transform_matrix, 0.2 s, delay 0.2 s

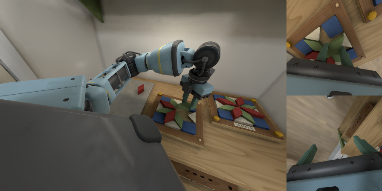R 411 -132 1062, 0 0 -100, 0 100 0, 110. L 482 300 899, 1 0 -100, -1 -100 0, 35. Base. Head 68 39. Camera 181 80 1202, 29 72 -63, 93 -37 0
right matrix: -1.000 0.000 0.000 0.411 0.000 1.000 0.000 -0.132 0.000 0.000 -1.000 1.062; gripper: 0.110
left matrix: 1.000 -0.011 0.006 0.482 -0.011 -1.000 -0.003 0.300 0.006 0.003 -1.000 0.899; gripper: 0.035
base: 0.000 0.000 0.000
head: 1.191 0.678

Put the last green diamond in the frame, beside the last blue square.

right matrix: -1.000 0.000 0.000 0.412 0.000 1.000 0.000 -0.132 0.000 0.000 -1.000 1.062
left matrix: 1.000 -0.016 0.007 0.483 -0.016 -1.000 -0.004 0.297 0.007 0.004 -1.000 0.873; gripper: 0.025
head: 1.188 0.677
